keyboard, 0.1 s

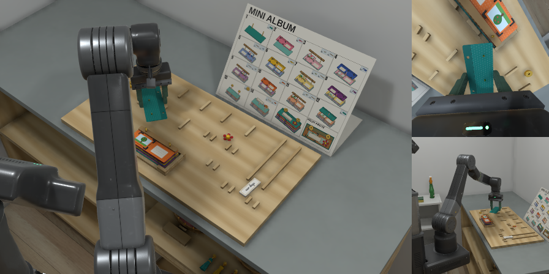R -158 1048 1107, 0 100 0, -98 0 -22, 59. Camera 1145, 0 74 68, 100 0 0

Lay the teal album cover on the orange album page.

> d1 s27 q8 x10
